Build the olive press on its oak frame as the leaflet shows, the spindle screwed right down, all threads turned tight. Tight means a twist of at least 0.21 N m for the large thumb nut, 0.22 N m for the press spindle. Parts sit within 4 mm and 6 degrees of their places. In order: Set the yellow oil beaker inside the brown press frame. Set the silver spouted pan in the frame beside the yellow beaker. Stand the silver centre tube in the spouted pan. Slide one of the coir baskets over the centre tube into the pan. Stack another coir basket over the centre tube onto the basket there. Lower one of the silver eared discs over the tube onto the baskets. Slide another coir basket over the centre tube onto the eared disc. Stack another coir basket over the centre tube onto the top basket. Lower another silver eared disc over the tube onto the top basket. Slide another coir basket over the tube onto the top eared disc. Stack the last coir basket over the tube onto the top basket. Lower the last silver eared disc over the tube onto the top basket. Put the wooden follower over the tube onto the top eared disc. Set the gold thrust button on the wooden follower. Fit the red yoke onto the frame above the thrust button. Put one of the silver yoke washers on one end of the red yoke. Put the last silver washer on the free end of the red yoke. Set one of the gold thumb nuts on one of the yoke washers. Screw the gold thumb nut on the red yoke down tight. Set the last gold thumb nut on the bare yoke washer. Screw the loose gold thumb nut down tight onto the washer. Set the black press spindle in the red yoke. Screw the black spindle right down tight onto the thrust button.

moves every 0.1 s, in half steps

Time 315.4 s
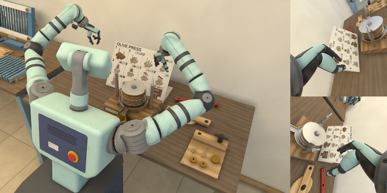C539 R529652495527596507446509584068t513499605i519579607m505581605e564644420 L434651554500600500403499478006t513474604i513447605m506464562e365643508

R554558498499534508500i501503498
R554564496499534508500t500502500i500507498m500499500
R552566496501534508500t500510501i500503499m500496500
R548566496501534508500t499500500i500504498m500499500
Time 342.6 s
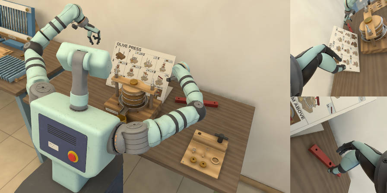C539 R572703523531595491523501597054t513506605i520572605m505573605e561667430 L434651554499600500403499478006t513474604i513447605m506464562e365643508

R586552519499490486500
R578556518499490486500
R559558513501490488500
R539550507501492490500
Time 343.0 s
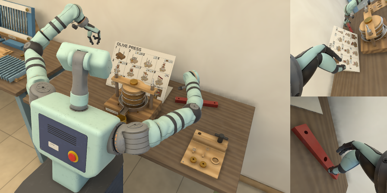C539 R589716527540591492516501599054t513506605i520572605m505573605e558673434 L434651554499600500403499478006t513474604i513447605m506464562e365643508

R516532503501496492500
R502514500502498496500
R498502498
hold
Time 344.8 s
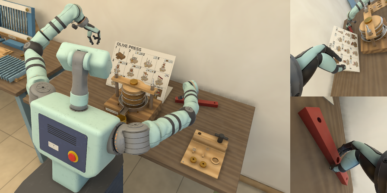C539 R591731528543590493514500599035t513516604i520563605m505564605e554680436 L434651554499600500403499478006t513474604i513447605m506464562e365643508

Rt500504500i500496500m500495500
Rt500498500i500496500
Rt500499500i500496500m500495500
Ri500496500m500495500
Ri500501500m500498500
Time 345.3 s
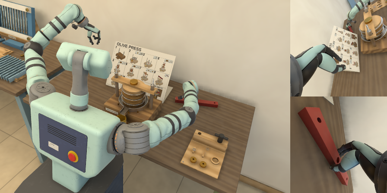C539 R591731528543590494514500599031t513515604i520559605m505559605e554680436 L434651554499600500403499478006t513474604i513447605m506464562e365643508

Rt501515497i499495499m500494498
R500496494t503529491i498488497m499488495
Rt504537484i498483494m499483492
Rt504535485i498483494
Rt504535485i498481494m500481492
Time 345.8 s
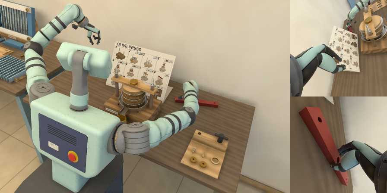C539 R591731528543590494514501599026t513520604i519558605m505558605e554680436 L434651554499600500403499478006t513474604i513447605m506464562e365643508

hold
Rm499481492
hold
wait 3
R496496496
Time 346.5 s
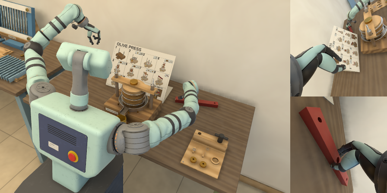C539 R591731528543590493514501599026t513520604i519558605m505558605e554680436 L434651554499600500403499478006t513474604i513447605m506464562e365643508

hold
hold
hold
R496470494
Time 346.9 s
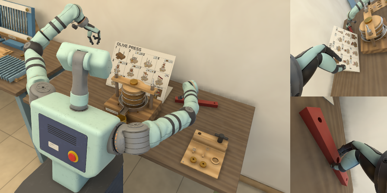C539 R591731528543590493514501599026t513519604i519558605m505558605e554680436 L434651554499600500403499478006t513474604i513447605m506464562e365643508

R491442493
R475418488502504500500t502536484e519462488
R454406480500508500500e521456484
R436408473500508500500e519462482
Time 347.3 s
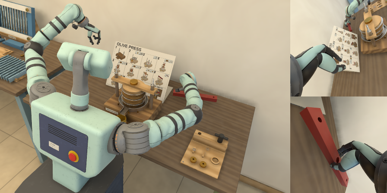C539 R584714525543590492517500598026t514519604i519558605m505557605e559673432 L435651554499600500403499478006t513474604i513447605m506464562e365643508

R425418472500508500500e511468489
R419428472500508500500e504470498
R417432473500510500500e500470504
R413436471498510500500e495470510
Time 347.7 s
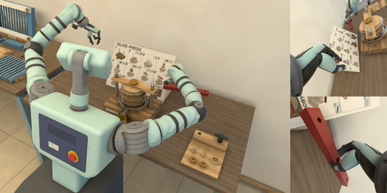C539 R566700520543590490523500597026t514519604i519558605m505557605e562666429 L435651554499600500403499478006t513474604i513447605m506464562e365643508

R411436471498508500500e489470515
R412434473500508500500e484466521
R412434475500510502500e480462524
R412436477500510502500e474458530
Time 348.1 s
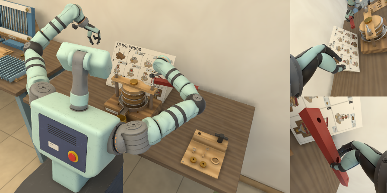C539 R548687515542590488530499596026t513519604i519558605m505557605e560658432 L434651554499600500403499478006t513474604i513447605m506464562e365643508

R412434479498508500500e469454533
R412434479498508500500e463448533
R412432481500508500500e456440532
R410434481500508500500t501536484m499482492
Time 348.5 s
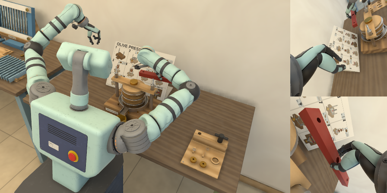C539 R529674511541590485535500594026t513519604i519558605m505557605e552646438 L434651554499600500403499478006t513474604i513447605m506464562e365643508

R408436479500508500500
R408438479500508500500
R408442481500508502500
R408446479500508502500
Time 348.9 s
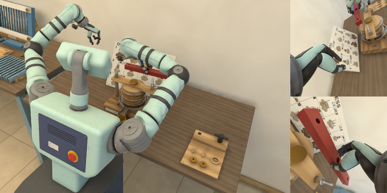C539 R509663507540590482541500591026t512519604i519557605m505558605e540630443 L434651554499600500403499478006t513474604i513447605m506464562e365643508

R410450479500508500500
R418468481500508500500
R436486483500506500500
R465498489500504500500
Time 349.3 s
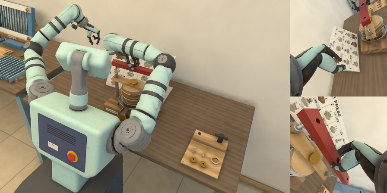C539 R492658504540590480545500589026t512519604i519557605m505558605e525619445 L434651554500600500403500478006t513474604i513447605m506464562e365643508

R490500495
R500500496
R502498496
hold
